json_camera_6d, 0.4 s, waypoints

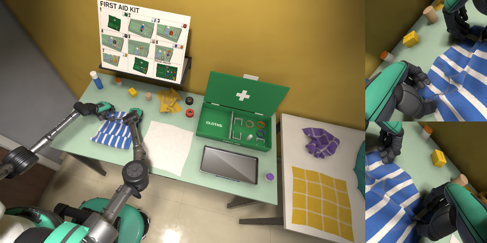R -297 -8 1136, -6 49 87, -9 -87 49, 35, tips 15 20 124, 21 70 125, 4 70 125, -12 71 121, -27 76 110. L -458 -39 1144, -5 49 87, -52 73 -44, 35, tips 15 -21 125, 21 -71 125, 4 -71 125, -12 -71 121, -28 -74 109. Base. Camera 1019, 5 -48 -87
{"right": {"position": [-0.297, -0.008, 1.136], "rotation": [-0.994, 0.044, -0.097, -0.087, -0.869, 0.487], "gripper": 0.035, "thumb": [0.015, 0.020, 0.124], "index": [0.021, 0.070, 0.125], "middle": [0.004, 0.070, 0.125], "ring": [-0.012, 0.071, 0.121], "little": [-0.027, 0.076, 0.110]}, "left": {"position": [-0.458, -0.039, 1.144], "rotation": [0.852, 0.478, -0.214, -0.521, 0.731, -0.440], "gripper": 0.035, "thumb": [0.015, -0.021, 0.125], "index": [0.021, -0.071, 0.125], "middle": [0.004, -0.071, 0.125], "ring": [-0.012, -0.071, 0.121], "little": [-0.028, -0.074, 0.109]}, "base": [0.000, 0.000, 0.000]}

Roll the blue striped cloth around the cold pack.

{"right": {"position": [-0.296, -0.011, 1.144], "rotation": [-0.995, 0.045, -0.094, -0.086, -0.865, 0.494], "gripper": 0.021, "thumb": [0.015, 0.027, 0.124], "index": [0.021, 0.062, 0.125], "middle": [0.004, 0.062, 0.125], "ring": [-0.012, 0.064, 0.121], "little": [-0.028, 0.071, 0.110]}, "left": {"position": [-0.457, -0.043, 1.152], "rotation": [0.852, 0.478, -0.212, -0.520, 0.727, -0.448], "gripper": 0.020, "thumb": [0.015, -0.028, 0.125], "index": [0.021, -0.063, 0.125], "middle": [0.004, -0.062, 0.125], "ring": [-0.012, -0.062, 0.121], "little": [-0.028, -0.067, 0.109]}, "base": [0.000, 0.000, 0.000]}
